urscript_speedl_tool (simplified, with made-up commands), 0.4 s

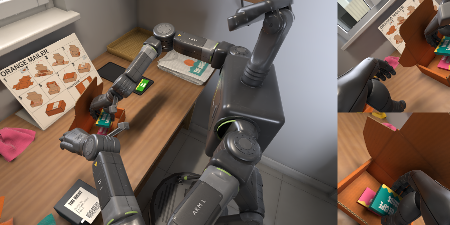R -217 753 646, 1 100 4, -100 1 9, 53, tips 14 3 125, 21 71 125, 4 72 125, -13 71 122, -28 90 109. L -231 655 419, -19 97 15, 78 24 -58, 62, tips 15 -8 124, 21 -85 125, 4 -86 125, -12 -86 122, -26 -85 110. Base. Camera 856, 8 73 68, 99 -10 0

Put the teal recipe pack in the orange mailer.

right: speedl(in_tool([0.011, 0.023, 0.126, 0.00, 0.00, 0.00]), a=5)
right: rq_move(152)
right: set_thumb([0.000, 0.000, 0.000])
right: set_index([0.000, 0.000, 0.000])
right: set_middle([0.000, 0.000, 0.000])
right: set_ring([0.000, 0.000, 0.000])
right: set_little([0.000, 0.000, 0.000])
left: speedl(in_tool([0.001, -0.001, 0.000, 0.00, 0.00, 0.00]), a=5)
left: rq_move(90)
left: set_thumb([0.000, 0.000, 0.000])
left: set_index([0.000, 0.000, 0.000])
left: set_middle([0.000, 0.000, 0.000])
left: set_ring([0.000, 0.000, 0.000])
left: set_little([0.002, 0.004, 0.003])
set_base([0.000, 0.000, 0.000])
